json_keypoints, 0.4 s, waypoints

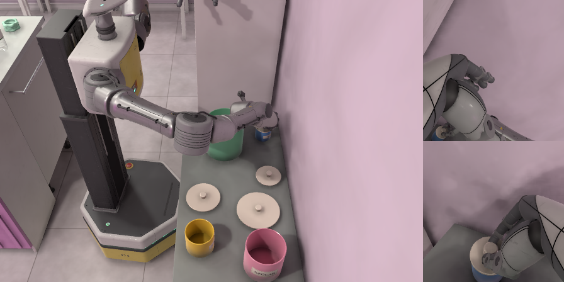R 640 -19 74, -8 48 -88, 98 19 1, 6, tips 16 35 133, 17 67 135, 7 48 68, -11 47 60. L 369 48 549, 32 -91 -26, -95 -32 -4, 104, tips 9 10 133, 25 -112 135, 6 -113 135, -11 -113 131. Camera 571 -1160 1134, -9 69 -72, 99 13 0
{"right": {"points": [649.5, -76.2, 178.7, 626.9, -21.4, 73.5, 652.9, -16.5, 73.8], "thumb": [16.1, 35.0, 133.2], "index": [17.0, 67.0, 134.7], "middle": [7.4, 48.3, 67.5], "ring": [-10.7, 46.9, 60.1]}, "left": {"points": [330.6, 157.3, 580.6, 310.0, 28.3, 546.7, 427.2, 67.5, 551.6], "thumb": [8.8, 9.9, 133.1], "index": [24.9, -112.4, 134.9], "middle": [6.5, -112.6, 135.3], "ring": [-11.4, -113.2, 131.3]}}

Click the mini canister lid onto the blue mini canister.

{"right": {"points": [649.0, -76.0, 203.7, 630.9, -20.4, 98.4, 650.6, -17.4, 98.5], "thumb": [19.1, 62.0, 123.3], "index": [21.6, 39.6, 123.1], "middle": [7.4, 48.4, 67.5], "ring": [-10.6, 47.0, 60.2]}, "left": {"points": [334.6, 158.0, 579.9, 314.0, 29.0, 546.0, 431.2, 68.2, 550.9]}}
